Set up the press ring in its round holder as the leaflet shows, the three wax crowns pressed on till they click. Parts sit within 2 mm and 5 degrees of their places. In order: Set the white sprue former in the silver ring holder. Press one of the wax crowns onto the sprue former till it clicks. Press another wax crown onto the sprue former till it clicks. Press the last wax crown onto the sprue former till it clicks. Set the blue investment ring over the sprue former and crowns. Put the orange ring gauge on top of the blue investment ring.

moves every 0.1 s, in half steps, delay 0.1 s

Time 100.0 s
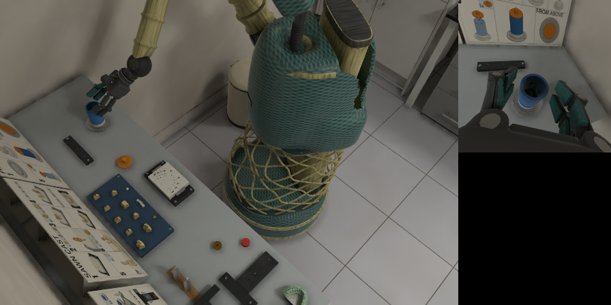C555 R391811517426562473466500594072e479693608

R555494432501474497500e505496492
R556512418501468497494e480512491
R554524412500466500500e463524489
R552530411500466500500
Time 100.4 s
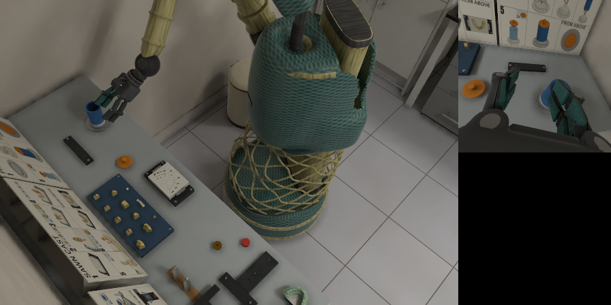C555 R403809503433563460449500586065e482691606

R551534409499464498500
R550534412499466498495
R545534420499468498500
R537530434500474500500e458536476
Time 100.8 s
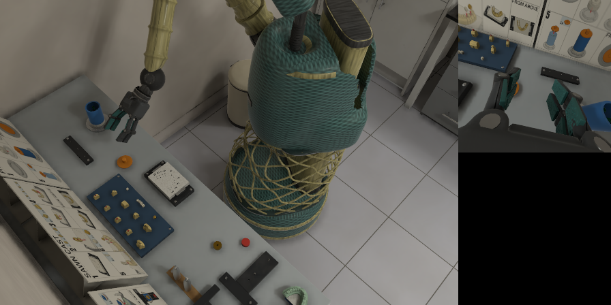C555 R414816484445563445429500570060e472698601

R523528456500484500500e465530484
R512520477499490498500e472524496
R505510492e485514502
R502502499e493506504
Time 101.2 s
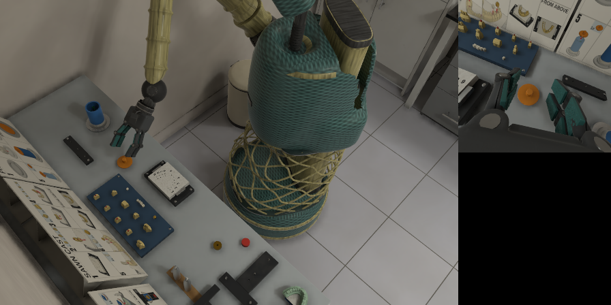C555 R420821474453564439420500561060e465704597

Re497502502
hold
R498506497500500500484
R495512491
